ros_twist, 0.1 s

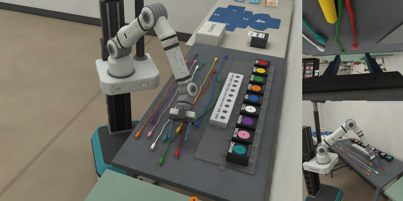R 703 129 54, 70 -42 -58, 51 86 0, 62. Base. Camera 1651 -252 994, -78 21 -59, 26 96 0

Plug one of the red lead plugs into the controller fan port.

twist: {linear: {x: 0.075, y: -0.026, z: -0.023}, angular: {x: 0.00, y: 0.00, z: 0.05}}
gripper: {position: 0.022}
cmd_vel: {linear: {x: 0.000, y: 0.000}, angular: {z: 0.00}}
